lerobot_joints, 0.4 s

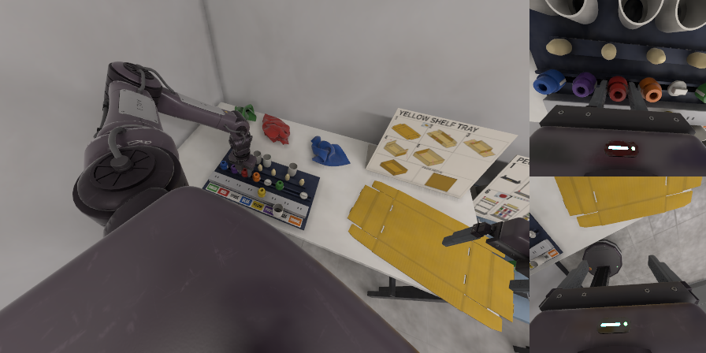R joints -45 134 48 113 -72 24 149, 452 -239 1140, 0 0 -100, 0 -100 0, 110. L joints 82 74 -122 93 -50 -4 129, 379 443 851, 0 0 -100, 35 -93 0, 37. Torso joints 845. Base. Head 44 57. Camera 106 50 1542, 39 38 -84, 69 -72 0
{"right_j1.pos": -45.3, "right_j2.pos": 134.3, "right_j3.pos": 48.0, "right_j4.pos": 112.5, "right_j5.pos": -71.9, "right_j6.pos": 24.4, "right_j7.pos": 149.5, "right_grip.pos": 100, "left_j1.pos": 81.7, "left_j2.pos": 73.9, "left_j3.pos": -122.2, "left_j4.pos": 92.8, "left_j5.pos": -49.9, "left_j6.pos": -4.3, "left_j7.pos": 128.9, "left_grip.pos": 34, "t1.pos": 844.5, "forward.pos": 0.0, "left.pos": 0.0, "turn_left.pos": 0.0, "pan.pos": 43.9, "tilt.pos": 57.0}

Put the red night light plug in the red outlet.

{"right_j1.pos": -45.2, "right_j2.pos": 134.2, "right_j3.pos": 48.0, "right_j4.pos": 112.7, "right_j5.pos": -71.9, "right_j6.pos": 24.4, "right_j7.pos": 149.6, "right_grip.pos": 100, "left_j1.pos": 86.2, "left_j2.pos": 83.1, "left_j3.pos": -119.4, "left_j4.pos": 100.7, "left_j5.pos": -57.1, "left_j6.pos": -6.5, "left_j7.pos": 126.6, "left_grip.pos": 25, "t1.pos": 844.5, "forward.pos": 0.0, "left.pos": 0.1, "turn_left.pos": 0.0, "pan.pos": 43.8, "tilt.pos": 57.0}
